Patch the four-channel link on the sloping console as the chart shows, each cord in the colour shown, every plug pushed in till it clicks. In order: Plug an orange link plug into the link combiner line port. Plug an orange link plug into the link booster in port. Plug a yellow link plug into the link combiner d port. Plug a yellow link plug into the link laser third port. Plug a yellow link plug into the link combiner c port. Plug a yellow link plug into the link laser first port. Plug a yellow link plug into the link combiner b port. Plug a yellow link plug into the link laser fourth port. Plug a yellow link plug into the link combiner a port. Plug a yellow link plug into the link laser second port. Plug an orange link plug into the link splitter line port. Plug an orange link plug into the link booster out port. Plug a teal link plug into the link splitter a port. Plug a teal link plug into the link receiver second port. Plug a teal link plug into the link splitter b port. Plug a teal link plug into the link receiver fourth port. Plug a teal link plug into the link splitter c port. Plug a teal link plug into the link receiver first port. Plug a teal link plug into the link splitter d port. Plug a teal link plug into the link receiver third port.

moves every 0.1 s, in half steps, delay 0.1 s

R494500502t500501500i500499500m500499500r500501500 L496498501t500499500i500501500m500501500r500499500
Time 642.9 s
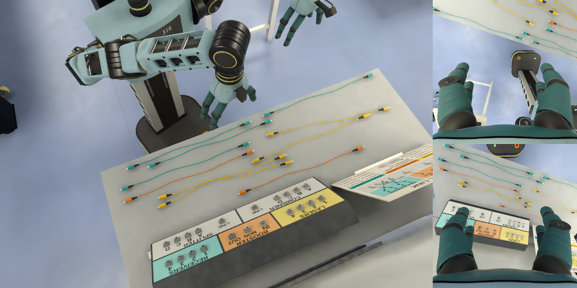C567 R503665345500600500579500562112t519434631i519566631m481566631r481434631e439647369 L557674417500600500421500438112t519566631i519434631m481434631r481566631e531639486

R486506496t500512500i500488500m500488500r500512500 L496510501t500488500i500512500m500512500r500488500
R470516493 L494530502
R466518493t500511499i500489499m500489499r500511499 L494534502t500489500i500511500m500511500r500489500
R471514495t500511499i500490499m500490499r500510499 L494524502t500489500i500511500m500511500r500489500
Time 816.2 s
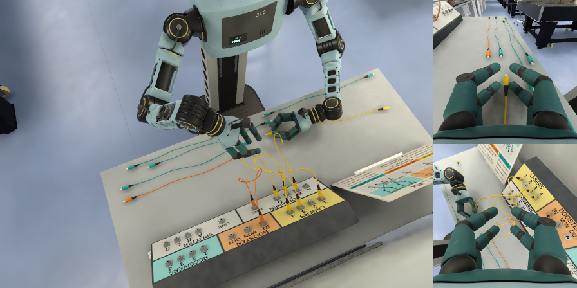C567 R519696331570571490486500401020t519482631i519518631m481518631r481482631e442713370 L549762374408532477476500597014t519515631i519485631m481485631r481514631e609745463

L499512503
hold
hold
Lm500508499r500492499
Lm500516493r500485493
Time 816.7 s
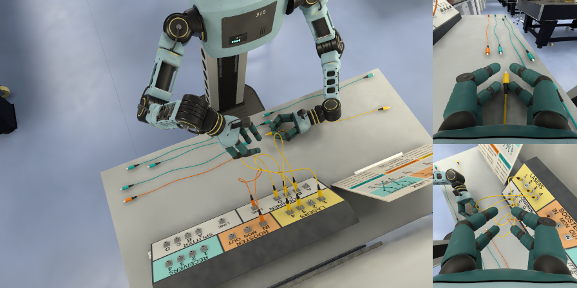C567 R519696331570571490486500401020t519482631i519518631m481518631r481482631e442713370 L549764374408533477476500597014t519515631i519485631m481485631r481514631e609745462

Lm500514494
Lm499508496r499490495
L503502501m499508496r498491496
Lm499507497r498492497
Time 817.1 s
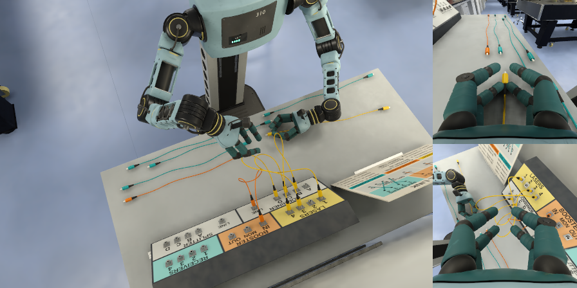C567 R519696331570571490486500401020t519482631i519518631m481518631r481482631e442713370 L549764374408533478476500597014t519515631i519485631m481491629r481510629e608745462

Lm499507497r498492497
Lr497493497
Lr497493497
Lr497494497
Lr496494498
Lm500506497r496495498
Lr496495498
Lr496495498
L501490502m500505498r495496499
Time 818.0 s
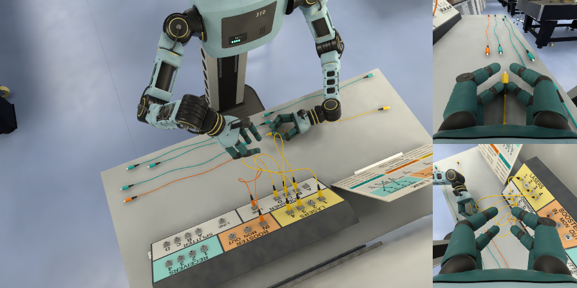C567 R519696331570571490486500401020t519482631i519518631m481518631r481482631e442713370 L549764374408533477476500597014t519515631i519485631m481491629r481511630e609745462

L501472502r495496499
L500438513m500506498r495495498
L499404528501500497500r495494497
L504374541504494492500r495493497
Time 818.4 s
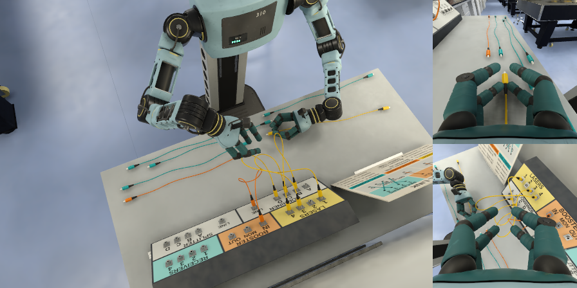C567 R519696331570571490486500401020t519482631i519518631m481518631r481482631e442713370 L549762374408533477476500597014t519515631i519485631m481491629r481511630e610745463

L514350542506488487500m501506497r494493497
L525338536507480483500m501506497r494494497
L534332531508474480500m501506497r494494497
L543334521511464477500
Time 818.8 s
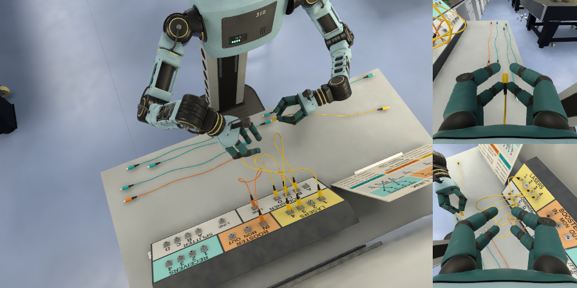C567 R519696331570571490486500401020t519482631i519518631m481518631r481482631e442713370 L551742379411538474472499596014t519515631i519485631m481491629r481511630e618739465

L555338513514454474500
L569352497520442472500
L583374482523432469500
L590408460527422469500
